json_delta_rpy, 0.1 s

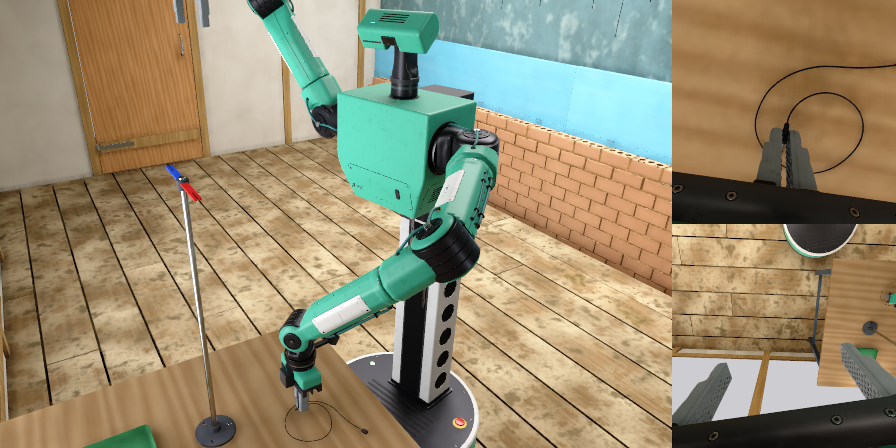R 452 -362 1570, 0 0 -100, 0 100 0, 110. L 582 196 791, 0 0 -100, 22 98 0, 6. Base. Camera 1162 948 1716, -60 -66 -44, -74 67 0

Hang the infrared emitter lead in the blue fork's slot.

{"right": {"position": {"x": 0.0, "y": -0.3, "z": 0.0}}, "left": {"position": {"x": 1.2, "y": -0.7, "z": 20.6}, "rotation": {"roll": 0.6, "pitch": -2.1, "yaw": 1.2}, "grip": 0.00}}
